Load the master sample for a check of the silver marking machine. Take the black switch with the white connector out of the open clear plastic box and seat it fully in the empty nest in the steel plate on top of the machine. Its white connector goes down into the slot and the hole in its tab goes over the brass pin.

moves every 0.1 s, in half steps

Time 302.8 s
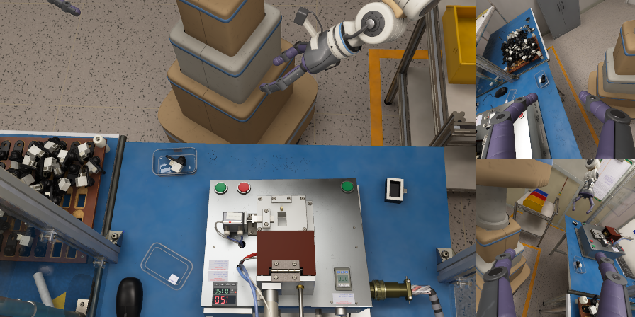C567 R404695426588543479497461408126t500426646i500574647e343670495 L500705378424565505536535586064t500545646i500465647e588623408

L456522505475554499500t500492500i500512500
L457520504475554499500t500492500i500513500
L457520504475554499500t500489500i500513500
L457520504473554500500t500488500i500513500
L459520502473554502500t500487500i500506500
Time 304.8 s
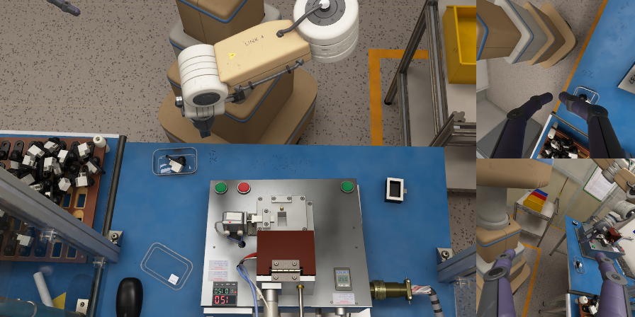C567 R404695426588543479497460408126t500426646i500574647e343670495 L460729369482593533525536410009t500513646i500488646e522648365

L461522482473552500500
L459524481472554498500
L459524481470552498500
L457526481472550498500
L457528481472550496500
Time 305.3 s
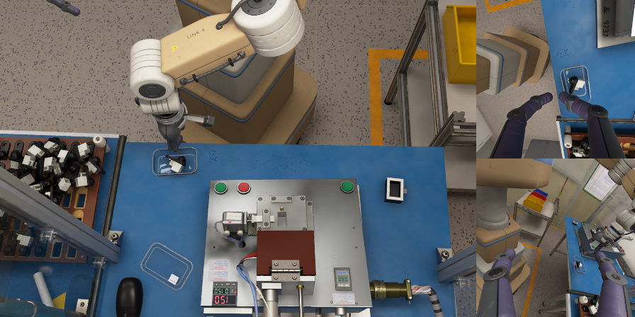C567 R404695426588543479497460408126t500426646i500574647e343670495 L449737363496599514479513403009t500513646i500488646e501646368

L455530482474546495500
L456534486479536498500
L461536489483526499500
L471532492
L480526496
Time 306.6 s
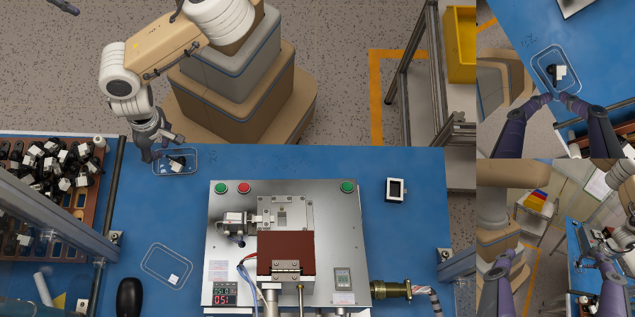C567 R404695426588543479497460408126t500426646i500574647e343670495 L438748359500600500456500410009t500513646i500488646e482652378

hold
L507496502
L507496504
hold
L505496503
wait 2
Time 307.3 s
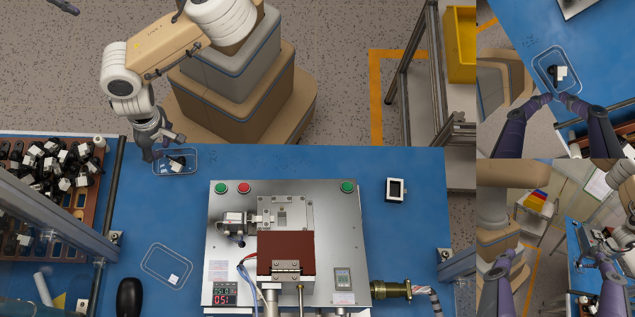C567 R404695426588543479497460408126t500426646i500574647e343670495 L438747359500600500456500410009t500513646i500488646e483651377

L506502500502504499500
L511510495504510499500
L512516492505516496500
L514522492505520496500
L509522495506518498500
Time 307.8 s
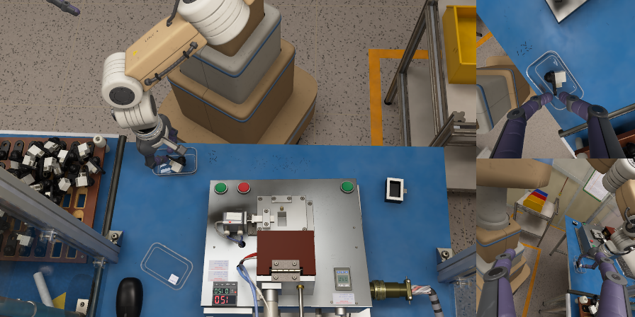C567 R404695426588543479497460408126t500426646i500574647e343670495 L440752357503600504446505416009t500513646i500488646e479654380

L508520498
L505516503
L507512502
L505506503498494501500
L504502501498486501500
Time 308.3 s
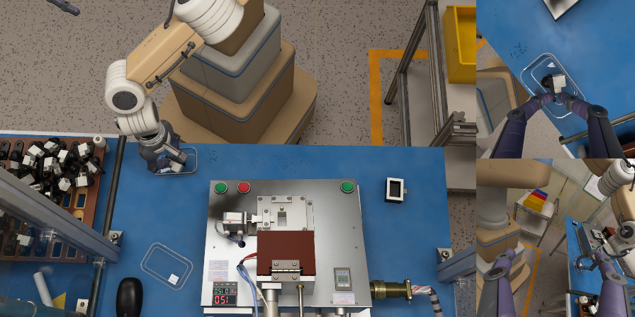C567 R404695426588543479497460408126t500426646i500574647e343670495 L440756356503600505446505416008t500513646i500489646e477658383

L502498499498480501500
L502498499497474503500i500498501
L502498499497470503500
L504496499496470501500
L501496498496470501500
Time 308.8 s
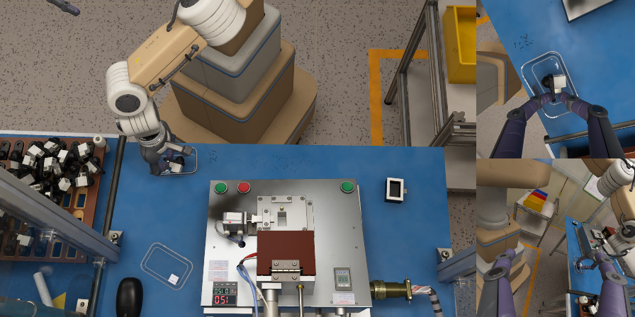C567 R404695426588543479497460408126t500426646i500574647e343670495 L440756355501600502468503405009t500513646i500487647e478659383

L501496498496472501500
L504498499496474501500
L504498501498480501500
L506496500498488501500
hold
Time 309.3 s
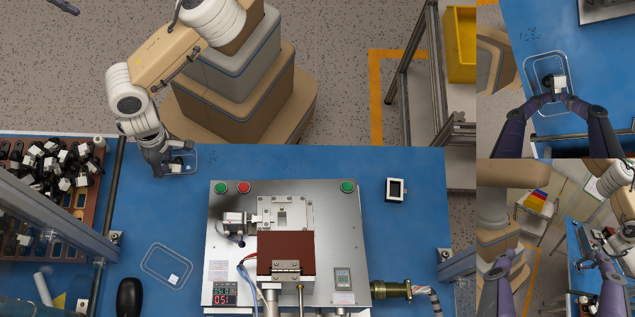C567 R404695426588543479497460408126t500426646i500574647e343670495 L439756354500600500485500401010t500513646i500487647e478660383

L505496503500498500500i500501500
hold
hold
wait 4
L506494505
hold
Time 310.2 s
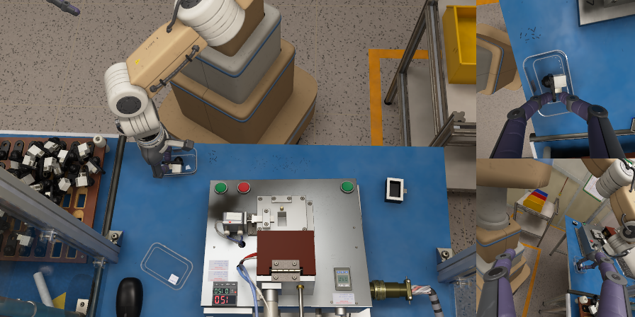C567 R404695426588543479497460408126t500426646i500574647e343670495 L439756354500600501485501401009t500513646i500488647e477660384

hold
hold
L504496507498498501500
L500496508498496501500
L500498506500494500500
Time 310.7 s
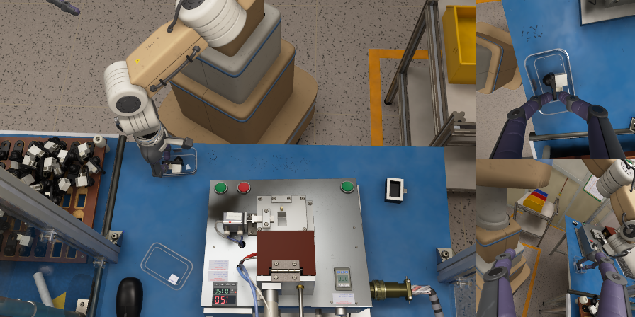C567 R404695426588543479497460408126t500426646i500574647e343670495 L438756355500600500487500401009t500513646i500488647e478660383

L500500508501494502500
L502500506501496502500
L504502505500498500500i500499500
L504502505
hold
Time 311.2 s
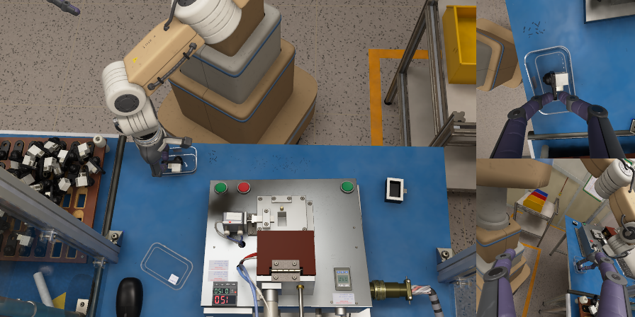C567 R404695426588543479497460408126t500426646i500574647e343670495 L438756355500600500490500400007t500513646i500489646e476661385

Li500497501
hold
Lt500495500i500503501
hold
Lt500495500i500504500
Lt500499499i500502499
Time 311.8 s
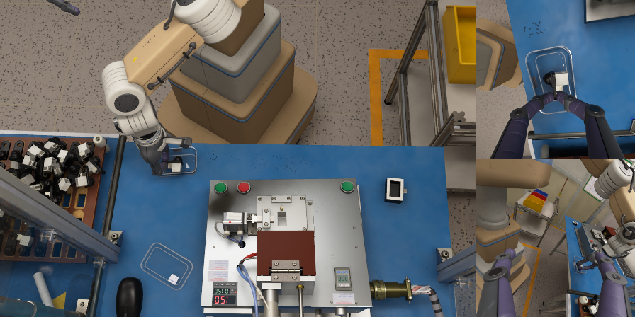C567 R404695426588543479497460408126t500426646i500574647e343670495 L438756355500600501490501401002t500510646i500491647e476661385

Lt500496498i500507497
Lt500493496i500511494
L504502505498498501500t500492497i500511495
L506502505498492501500
L506500505500484500500t500492497
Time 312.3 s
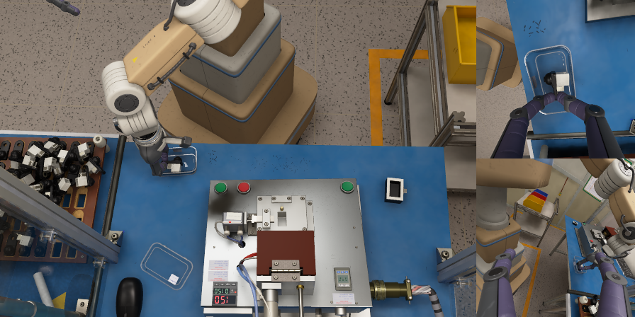C567 R404695426588543479497460408126t500426646i500574647e343670495 L438756355500600500492500400000t500509646i500493646e476661385

L506500505500478500500
L506500505498474501500
L506498507498472501500
L506498507500472500500
L506498507500472500500
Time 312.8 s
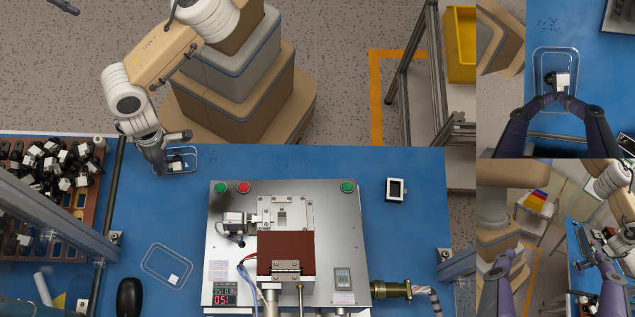C567 R404695426588543479497460408126t500426646i500574647e343670495 L438756355500600500515500401000t500509646i500493646e475662387

L506498507500472500500
L506498507500472500500e497504505
L506498507498474501500
L507498504498478501500
L507498504500484500500t500494497i500508497
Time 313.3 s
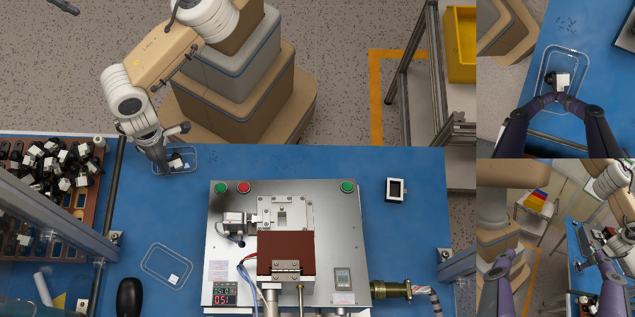C567 R404695426588543479497460408126t500426646i500574647e343670495 L437757355500600500538500407000t500509646i500492646e475663387

L506496505500490500500t500498499i500503499
Lt500501500i500499500
Lt500503500i500498499
hold
Li500499500
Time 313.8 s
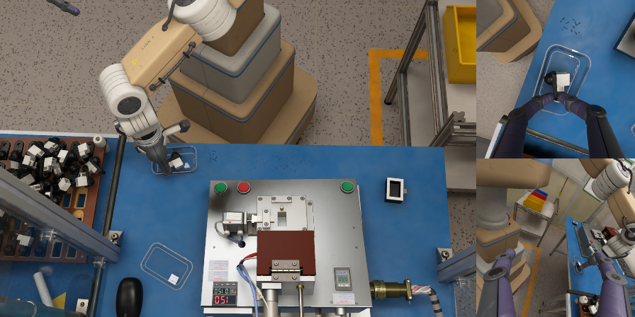C567 R404695426588543479497460408126t500426646i500574647e343670495 L437757355500600500542500409004t500511646i500491645e474663388

hold
L506498507i500499501
L506502507
L508504506
L508504506i500497501
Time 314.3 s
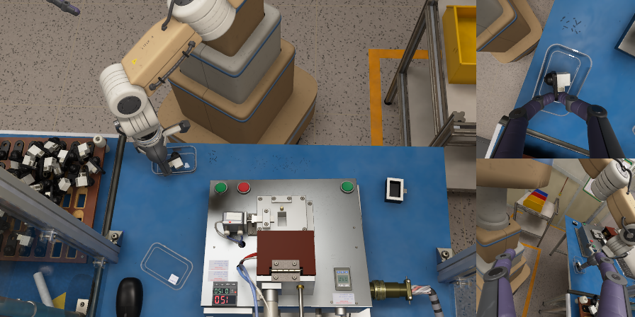C567 R404695426588543479497460408126t500426646i500574647e343670495 L437757355500600500542500409002t500511645i500492645e473663389

hold
Lt500501501i500496501
Li500495501
hold
Lt500502501i500494502
hold
Li500494502
Lt500501501i500496502
Lt500497499i500503499
Lt500494498i500508497
